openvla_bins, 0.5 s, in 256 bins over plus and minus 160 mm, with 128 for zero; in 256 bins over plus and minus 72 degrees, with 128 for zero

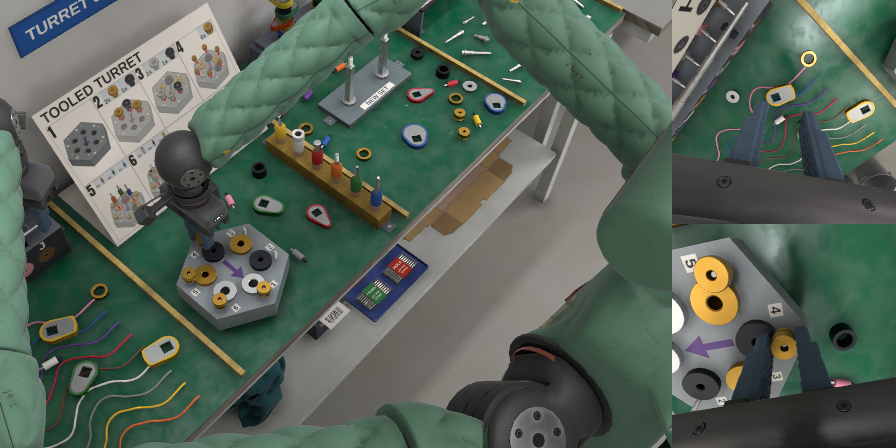R -234 23 1352, -2 58 81, -78 -52 36, 22. L -460 -5 1180, -2 58 82, 97 19 -12, 29. Base. Camera 1198, 2 -58 -82

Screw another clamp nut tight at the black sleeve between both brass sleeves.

128 128 128 128 128 128 85 128 128 128 128 128 128 68 128 128 128
